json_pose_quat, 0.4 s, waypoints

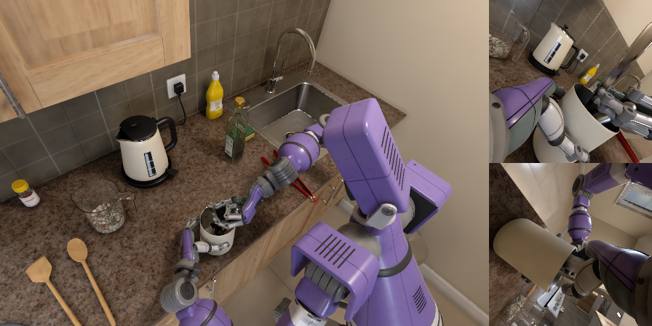R 401 272 156, 65 71 -25, -76 62 -20, 20, tips 15 29 124, 24 65 125, 6 64 126, -10 40 66. L 400 289 80, 0 -96 -29, -100 0 0, 96, tips 15 18 118, 21 -97 127, 4 -99 126, -13 -97 121. Camera 76 569 894, 43 -50 -76, -67 -74 10
{"right": {"position": [0.401, 0.272, 0.156], "rotation": [0.583, -0.390, 0.687, 0.188], "gripper": 0.020, "thumb": [0.015, 0.029, 0.124], "index": [0.024, 0.065, 0.125], "middle": [0.006, 0.064, 0.126], "ring": [-0.010, 0.040, 0.066]}, "left": {"position": [0.400, 0.289, 0.080], "rotation": [0.419, 0.569, -0.568, 0.421], "gripper": 0.096, "thumb": [0.015, 0.018, 0.118], "index": [0.021, -0.097, 0.127], "middle": [0.004, -0.099, 0.126], "ring": [-0.013, -0.097, 0.121]}}

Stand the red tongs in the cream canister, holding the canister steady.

{"right": {"position": [0.387, 0.265, 0.178], "gripper": 0.063, "thumb": [0.015, 0.006, 0.124], "index": [0.024, 0.088, 0.125], "middle": [0.006, 0.089, 0.125], "ring": [-0.010, 0.040, 0.065]}, "left": {"thumb": [0.015, 0.016, 0.120], "index": [0.021, -0.093, 0.127]}}
